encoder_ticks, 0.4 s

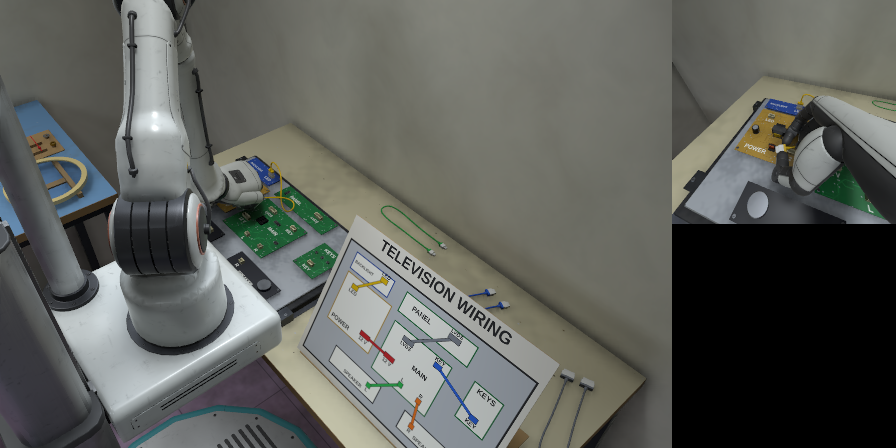R joints -55 37 140 33 -51 57, 366 405 34, -1 52 -85, 100 2 0, 4, tips 24 48 155, 25 84 156, 9 62 96, -14 59 85, -30 58 77. Torso joints 585. Base. Camera -142 -636 967, 47 57 -67, 77 -64 0
1426,2468,3640,2424,1465,2702,4,24,48,155,25,84,156,9,62,96,-14,59,85,-30,58,77,585,0,0,2048

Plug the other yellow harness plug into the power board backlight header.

1425,2440,3648,2426,1488,2685,0,25,52,153,26,80,154,9,63,91,-14,60,81,-31,59,74,585,0,0,2048
